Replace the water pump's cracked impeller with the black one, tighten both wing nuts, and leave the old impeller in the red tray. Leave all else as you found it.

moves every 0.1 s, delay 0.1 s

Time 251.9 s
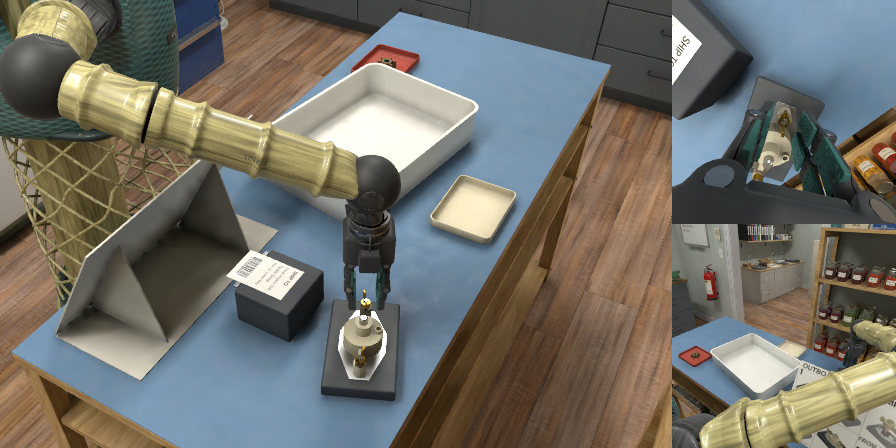C542 R513727458500600500600500507034e399630470

hold
hold
hold
R500499501500500500466
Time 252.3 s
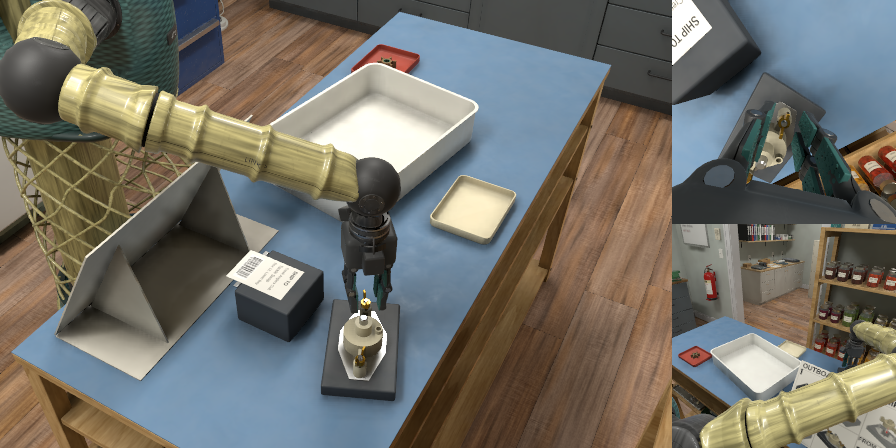C542 R513727458500600500599500516034e399631469

hold
hold
hold
hold
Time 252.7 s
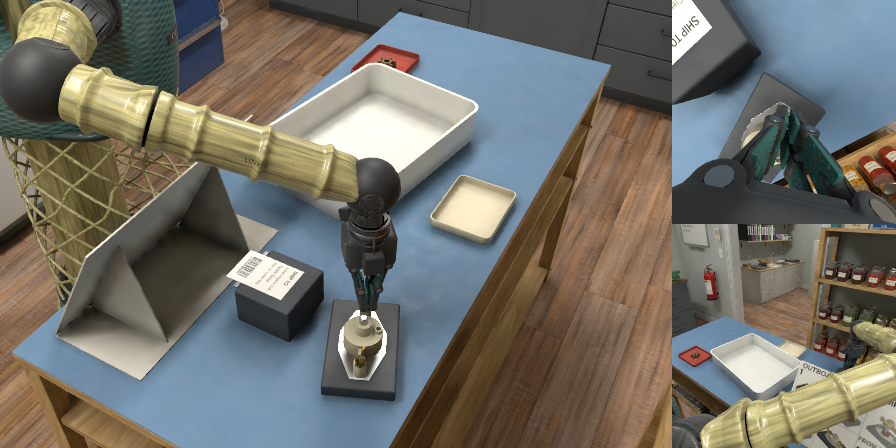C542 R513727458500600500599500516003e399631469

hold
R500499500500510500500
R499499500500530500500
R499499500500546500500e502491504
R499499500500553500500
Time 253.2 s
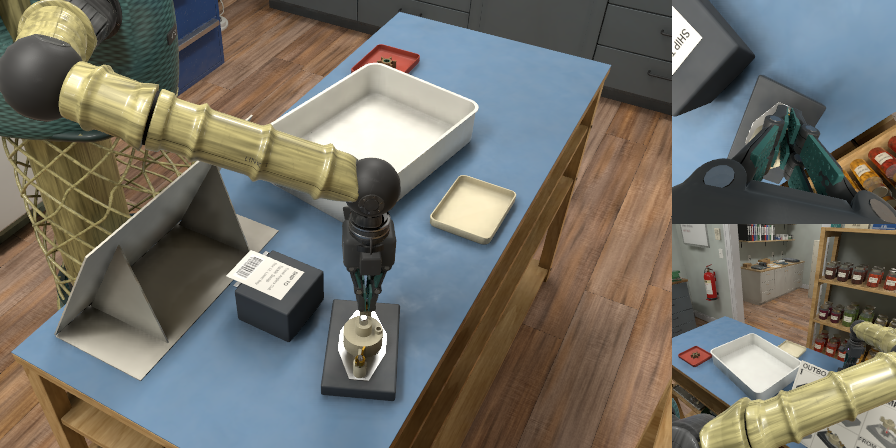C542 R513727458500600500600500496003e399630470

R499500501500554500500e505488506
R499500501500552500500
R499500501500552500500e506487507
R499500501500553500500
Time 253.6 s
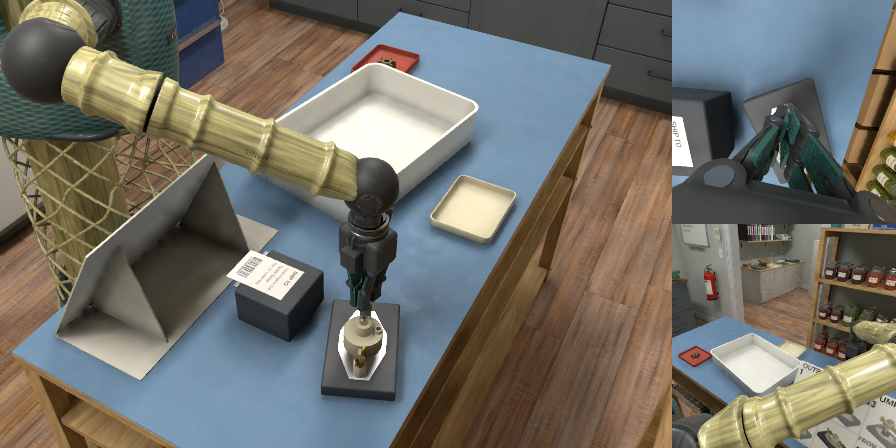C542 R513727458501600500568499427003e401624472

R499500501500553500500
R500500501501553500500e509485510
R500500501501553500500
R500500501500553500500e511484512
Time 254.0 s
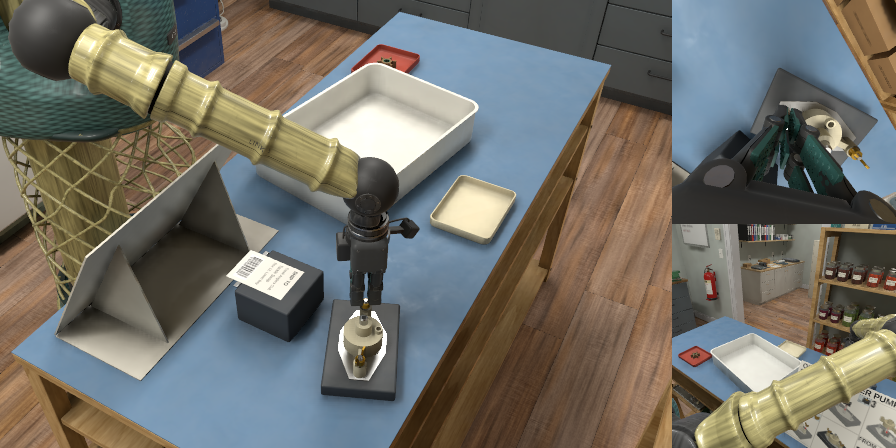C542 R513727458501600500497500400003e405618477

R500500501500552501500
R500500501500552501500e514482516
R500500501500553501500
R500500501500553501500e517482519
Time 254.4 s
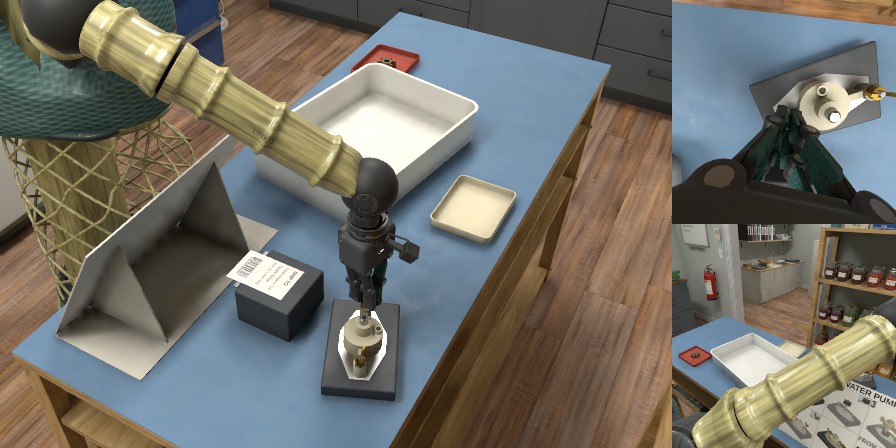C542 R513727458501600500427501432003e409610482

R500500501500543501500
R500500501500522501500
hold
R499500501501501500500
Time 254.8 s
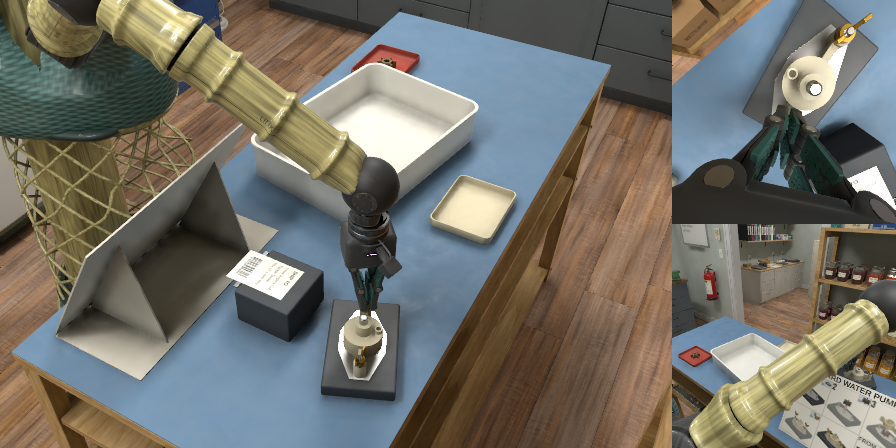C542 R513727458500600499401500483003e415604489

hold
hold
R500500501500499501528
hold
